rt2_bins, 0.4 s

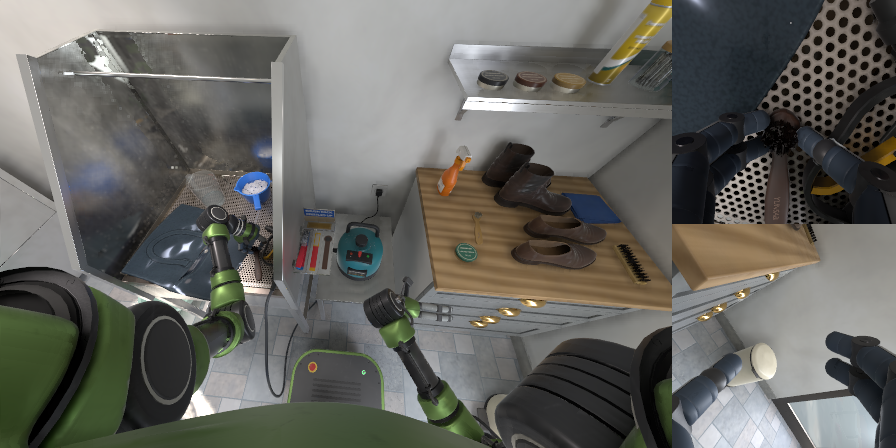R 303 -281 954, 8 -94 -33, -38 -34 86, 66, tips 0 -42 145, 12 41 146, -12 40 146. L 520 376 844, 0 0 -100, 33 -94 0, 20, tips 0 18 146, 12 -20 146, -12 -18 147. Base. Head 5 55. Camera 104 7 1655, 57 5 -82, 9 -100 0

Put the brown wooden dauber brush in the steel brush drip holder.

0 128 128 128 128 128 128 121 128 128 128 128 128 128 128 128 128 128 128 128 128 128 128 252 128 122 125 128 132 126 128 133 126 128 128 128 128 128
